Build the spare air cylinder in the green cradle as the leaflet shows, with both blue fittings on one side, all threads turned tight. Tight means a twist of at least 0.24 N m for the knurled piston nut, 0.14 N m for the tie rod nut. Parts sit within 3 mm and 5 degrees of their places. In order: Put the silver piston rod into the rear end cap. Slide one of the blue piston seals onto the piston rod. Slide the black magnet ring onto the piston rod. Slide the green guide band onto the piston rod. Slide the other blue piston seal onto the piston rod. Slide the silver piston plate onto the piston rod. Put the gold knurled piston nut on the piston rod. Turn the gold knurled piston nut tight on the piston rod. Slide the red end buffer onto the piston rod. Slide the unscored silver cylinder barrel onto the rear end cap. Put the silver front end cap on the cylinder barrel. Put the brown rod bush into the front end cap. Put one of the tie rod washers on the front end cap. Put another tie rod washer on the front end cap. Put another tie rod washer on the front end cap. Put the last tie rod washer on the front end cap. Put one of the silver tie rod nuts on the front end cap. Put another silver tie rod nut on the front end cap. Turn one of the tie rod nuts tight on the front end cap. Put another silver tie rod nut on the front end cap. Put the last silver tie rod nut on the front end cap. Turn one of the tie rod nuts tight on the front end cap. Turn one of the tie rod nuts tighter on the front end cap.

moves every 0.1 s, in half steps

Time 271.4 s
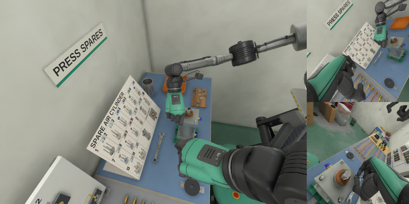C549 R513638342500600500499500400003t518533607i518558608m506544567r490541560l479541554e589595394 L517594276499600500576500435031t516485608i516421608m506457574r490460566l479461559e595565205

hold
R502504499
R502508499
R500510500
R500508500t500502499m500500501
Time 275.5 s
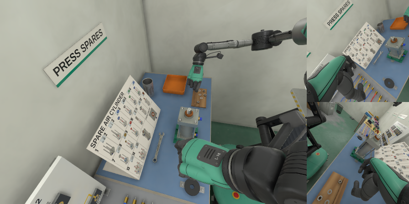C549 R547652404500600499468500405014t517527607i517567608m506543574r490540566l479539560e636605438 L517594276499600500576500435031t516485608i516421608m506457574r490460566l479461559e596565205

R543578559500512500500
R542576557500512500500
R538572553500510500500
R527558536500508500500
R515544521
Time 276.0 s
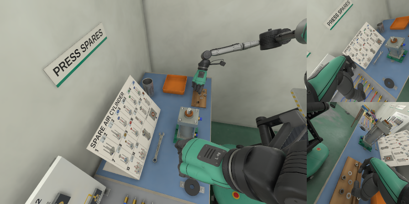C549 R559673419500600499457499410014t517527607i517567608m506543574r490540566l479539560e647606439 L517594277499600500576500435031t516485608i516421608m506457574r490460566l479461559e596565205

R506524508
hold
hold
hold
R496514500
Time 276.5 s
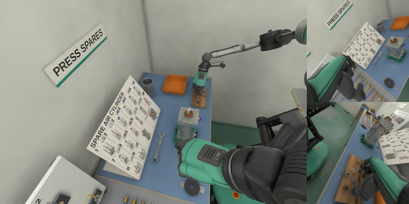C549 R560677420500600499457500410014t517527607i517567608m506543574r490540566l479539560e647607438 L517594276499600500576500435031t516485608i516421608m506457574r490460566l479461559e596565205

R494530501502500499500
R496534500
R497528499
R497514499
R500504500
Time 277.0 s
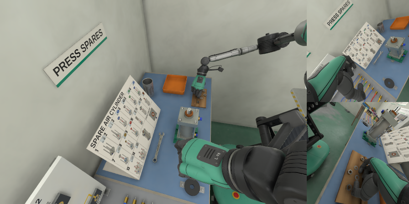C549 R558683420500600500457500410014t518527606i518567607m506543574r490540566l479539560e645610436 L517594276499600500576500435031t516485608i516421608m506457574r490460566l479461559e596565205

hold
Ri499501501
Rt500503500i500498501
Rt500505500i500496501
hold
Ri500496500
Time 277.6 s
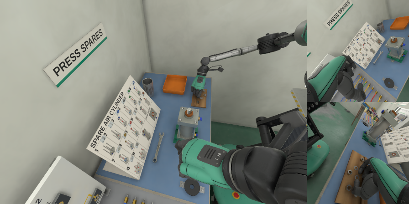C549 R558683420500600500457500410008t517531606i518564607m506543574r490540566l479539560e645610436 L517594276499600500576500435031t516485608i516421608m506457574r490460566l479461559e596565205

Ri500495500
Rt500501500
R501502502t500502500i500496501
Rt500503500i500496501
Rt500503500i500496500
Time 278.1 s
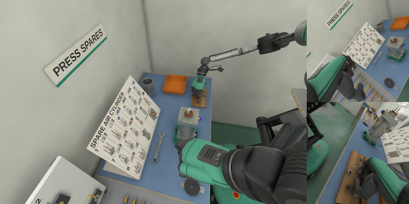C549 R558683420500600500457500410003t517533606i518559607m507543574r490540566l479539560e645610436 L517594276499600500576500435031t516485608i516421608m506457574r490460566l479461559e596565205

Rt500499500i500499500
Rt500501499i500498499m500500499r500500499l500500499
Rt501503498i501497498m500500497r500500497l500500497
hold
Ri500496499m500500497r500500497l501500497
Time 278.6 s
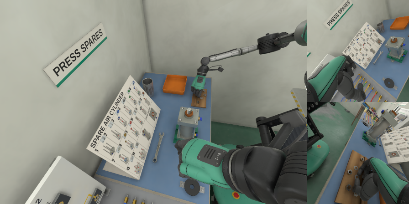C549 R558683420500600500457500410003t518533606i519559607m507543572r490540564l479539557e645610436 L517594276499600500576500435031t516485608i516421608m506457574r490460566l479461559e596565205

Ri500496499m500500497r500500497
R503492501m500500497r500500497l500501498
R501482502t500504498m500500497r500500497l500500498
R498470501
R497460495m500500497r500501498l500501498
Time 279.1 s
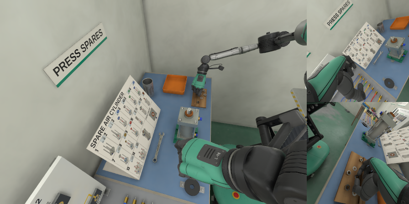C549 R558680421500600500457500410003t518533606i518558608m507543567r490540559l479540554e646609437 L517594277499600500576500435031t516485608i516421608m506457574r490460566l479461559e596565205

R486448476500502500500t500503498m500501498
R473440455t500502499i501497499m500501499r500502500l500501500
R462436441500502500500m500500501
R458434434500504500500m500500502l500500501
R457434432r499500501
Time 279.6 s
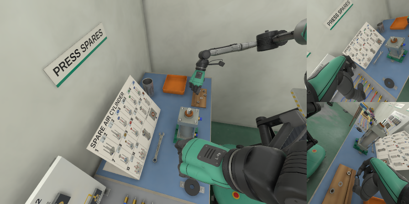C549 R550664408500600501455500411003t518533606i519558608m507544566r490542559l478541553e641607437 L517594276499600500576500435031t516485608i516421608m506457574r490460566l479461559e596565205

R457434432500502500500
R456434430500502500500
R457434432500504500500
R459434431
R456436430498504501500
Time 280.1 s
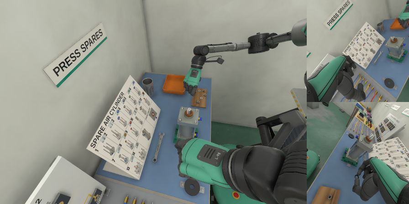C549 R539646389500600501453501412003t518533606i519558608m507544567r490541560l478541554e627607433 L517594276499600500576500435031t516485608i516421608m506457574r490460566l479461559e596565205

R454442427e437488473
R452448426500502500500
R450456422500504500500
R448464419
R452470421499502503500
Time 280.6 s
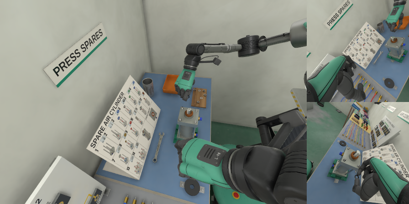C549 R525632368501600501450501413003t518533606i519558608m507544567r490541560l478541554e609604422 L517594277499600500576500435031t516485608i516421608m506457574r490460566l479461559e595565205

R458478429499502503500
R473498455500502500500i500497498m500500501l501499501
R488516481
R496516497m500500499l501500500
Rr500500499
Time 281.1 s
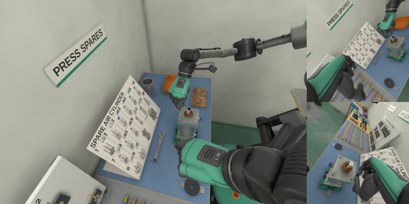C549 R518632358501600501449501414003t518533606i518558608m507544568r490541560l479540555e602603414 L516594276499600500576500435031t516485608i516421608m506457574r490460566l479461559e595565205

hold
hold
R503506501m500500501r500500501
R505512502498500501500
R505514502
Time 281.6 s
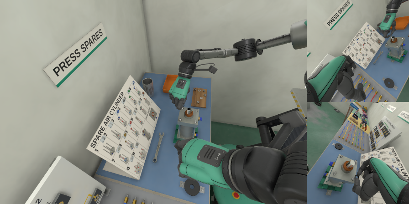C549 R519634358500600500449500414003t518533606i518558608m507544567r490541560l479541554e603604414 L516594276499600500576500435031t516485608i516421608m506457574r490460566l479461559e596565205

R504512503
hold
hold
hold
R499504498
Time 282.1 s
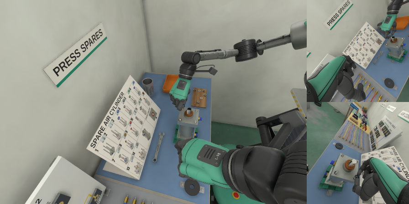C549 R519635358500600500449500414003t518533606i518558608m507544567r490541560l479541554e604605415 L517594276499600500576500435031t516485608i516421608m506457574r490460566l479461559e596565205

R497506499
R495508498
R496506500
R497506499
R500506500
